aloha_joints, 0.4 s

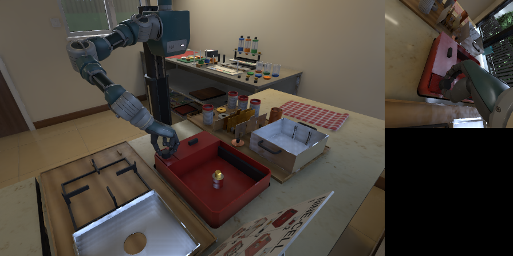R joints 54 71 -72 76 120 -54 -86, 516 -394 832, 11 -6 -99, 35 94 -1, 23, tips 15 26 124, 24 65 125, 6 64 125, -10 43 56, -22 42 51. Torso joints 710. Base. Camera 1025 -724 1277, -64 58 -50, 68 73 -2
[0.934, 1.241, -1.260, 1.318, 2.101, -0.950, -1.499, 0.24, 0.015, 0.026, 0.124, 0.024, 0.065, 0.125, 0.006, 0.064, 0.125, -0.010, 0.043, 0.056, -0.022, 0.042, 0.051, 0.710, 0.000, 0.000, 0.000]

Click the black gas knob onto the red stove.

[0.940, 1.242, -1.257, 1.317, 2.099, -0.960, -1.496, 0.29, 0.015, 0.023, 0.124, 0.024, 0.068, 0.125, 0.006, 0.066, 0.125, -0.010, 0.044, 0.056, -0.022, 0.042, 0.051, 0.711, 0.000, 0.000, 0.000]
